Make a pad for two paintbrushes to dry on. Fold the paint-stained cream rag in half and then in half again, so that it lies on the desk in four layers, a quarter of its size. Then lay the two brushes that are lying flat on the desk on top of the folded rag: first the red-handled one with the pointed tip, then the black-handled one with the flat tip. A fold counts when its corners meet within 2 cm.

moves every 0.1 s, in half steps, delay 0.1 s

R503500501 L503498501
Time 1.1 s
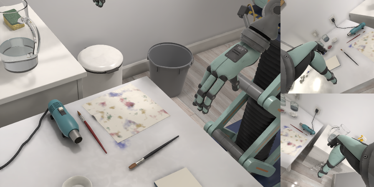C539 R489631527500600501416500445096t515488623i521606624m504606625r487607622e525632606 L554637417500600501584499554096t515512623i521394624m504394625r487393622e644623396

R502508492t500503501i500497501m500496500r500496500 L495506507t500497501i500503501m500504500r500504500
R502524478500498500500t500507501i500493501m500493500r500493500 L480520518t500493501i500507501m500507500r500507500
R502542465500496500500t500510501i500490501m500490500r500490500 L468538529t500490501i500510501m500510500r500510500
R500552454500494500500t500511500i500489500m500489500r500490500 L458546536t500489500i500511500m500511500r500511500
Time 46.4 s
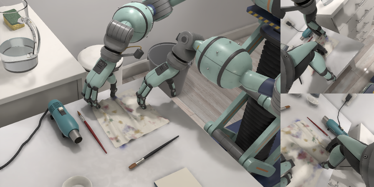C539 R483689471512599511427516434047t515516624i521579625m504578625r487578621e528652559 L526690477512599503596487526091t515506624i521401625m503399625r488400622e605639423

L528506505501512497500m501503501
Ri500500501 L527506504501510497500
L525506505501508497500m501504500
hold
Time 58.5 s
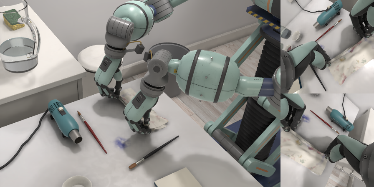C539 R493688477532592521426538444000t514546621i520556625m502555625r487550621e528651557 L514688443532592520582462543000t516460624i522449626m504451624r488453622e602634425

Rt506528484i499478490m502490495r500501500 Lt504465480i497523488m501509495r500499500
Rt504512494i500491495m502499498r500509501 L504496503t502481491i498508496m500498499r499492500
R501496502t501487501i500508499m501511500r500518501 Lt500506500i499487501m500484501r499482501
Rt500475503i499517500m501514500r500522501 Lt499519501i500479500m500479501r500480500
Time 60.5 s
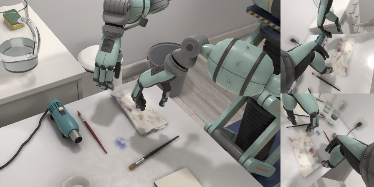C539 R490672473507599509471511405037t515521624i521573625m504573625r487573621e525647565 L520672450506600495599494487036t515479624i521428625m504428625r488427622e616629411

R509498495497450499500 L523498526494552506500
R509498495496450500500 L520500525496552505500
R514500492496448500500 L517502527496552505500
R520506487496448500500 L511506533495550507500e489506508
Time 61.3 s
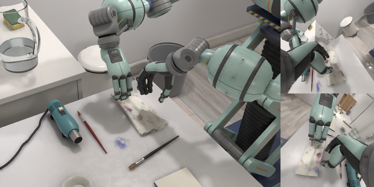C539 R498676465502600504543503410037t515521624i521573625m504573625r487573621e526645553 L521676464487599489565500424036t515479624i521428625m504428625r488427622e616633411

R528518476494480501500 L478518528498522508500
R518508491496490502500 L492510515
hold
hold
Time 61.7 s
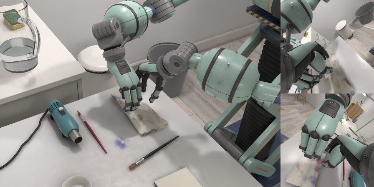C539 R503680460500600500555500416037t515521624i521573625m504573625r487573621e529647548 L517680469481598490554502416036t515479624i521428625m504428625r488427622e611636416

hold
R503512501 L502512504
R503526501 L500528504
R504532500500498500500 L501538506498498501500
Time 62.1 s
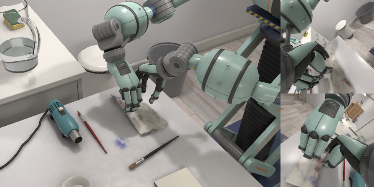C539 R503682460500600500555500416037t515521624i521573625m504573625r487573621e529647548 L517682469481598490554502416036t515479624i521428625m504428625r488427622e611637417

R504530503 L501536506
R505526502 L501528506500498500500
R505518502501500502500 L500520504500498500500
R504508503t500502500i500498500r500497500 L504512503
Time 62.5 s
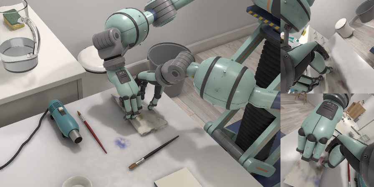C539 R503689460500600500556500417037t515521624i521573625m504573625r487573621e530650547 L516690470481598490556502417036t515479624i521428625m504428625r488427622e611641418

Rt500507499i500496499m500499500r500494500
R504498503t501511499i500494499m500497500 L503498501
Rt500508499r500496500
Rt500503500r500497500
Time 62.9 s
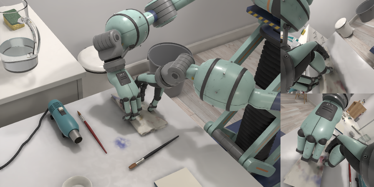C539 R503690460500600501556501417026t516528623i521568625m504571625r487568621e531650547 L516691470481598489556502417036t515479624i521428625m504428625r488427622e611642418

Rt500499500m500498500r500497500
R504500503t500497501r500497500
R504502503i500500501 L503502501
R504506503t500498501 L503506501
R504506503r500499500 L504508503
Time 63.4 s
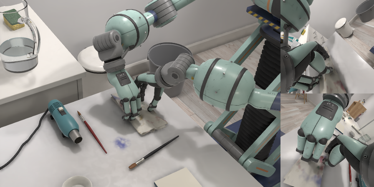C539 R503690460500600501556501417025t515528624i521566625m504569625r487564621e531650547 L516691470481598489556502417036t515479624i521428625m504428625r488427622e611642419

R505508504m500499500r500498500 L504508503
L503510501
hold
Li501499501
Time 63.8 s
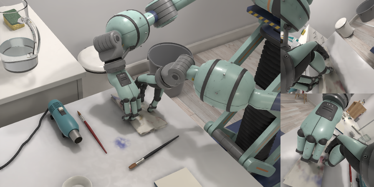C539 R503690460499600500556501417025t515527624i521566625m504568625r487562621e531651547 L516692470480598490556502417036t515479624i521428625m504428625r488427622e611642419

hold
Li501498501
hold
Rt501508498i500495499m500497500 Lt500496500i500503500m500503500r500504500
Rt502521493i500488496m500493498 Lt500495500i500505500m500505500r500505500
R504510503t504534486i499481493m500489497r500499500 Lt500495500r500505500
Rt504531485i499482493m500490496r500498500 L504510500t500495500i500505500m500505500r500505500
